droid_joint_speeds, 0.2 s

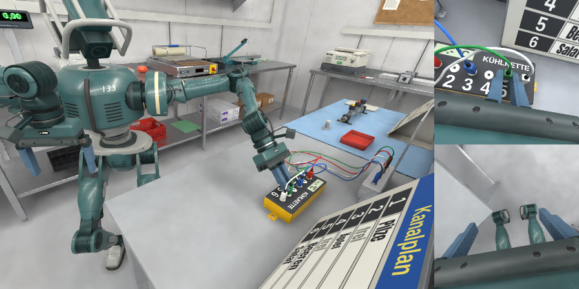R joints 109 13 -87 90 -71 97 -101, 416 8 144, 0 0 -100, 0 -100 0, 110. L joints 25 103 -35 107 59 -48 60, 459 586 67, 61 38 -70, 53 -85 -1, 14. Torso joints 293. Base. Camera 889 270 465, -85 19 -49, 19 98 6

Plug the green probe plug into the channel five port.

[0.00, -0.01, 0.00, -0.01, 0.00, 0.00, 0.00, 0.00, -0.03, -0.04, -0.06, -0.01, -0.09, 0.05, 0.07, 1.00, -0.001, 0.000, 0.000, 0.00]
